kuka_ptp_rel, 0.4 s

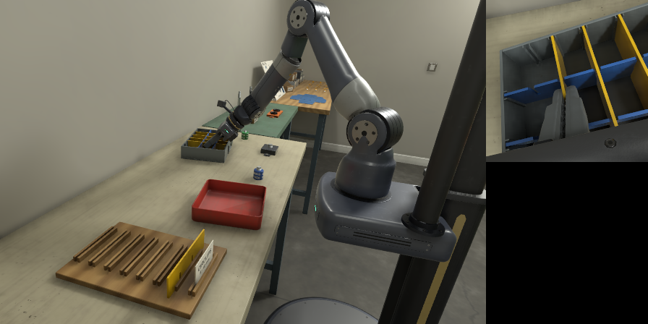R joints 32 49 94 91 27 58, 584 -210 40, 70 9 -71, 13 -99 0, 2. Torso joints 529. Base. Camera 231 855 421, 18 -91 -37, -97 -23 8

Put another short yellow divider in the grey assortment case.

PTP_REL {A1 -0.03, A2 -0.75, A3 0.09, A4 -1.88, A5 -0.25, A6 1.97}
GRIP(15.1)
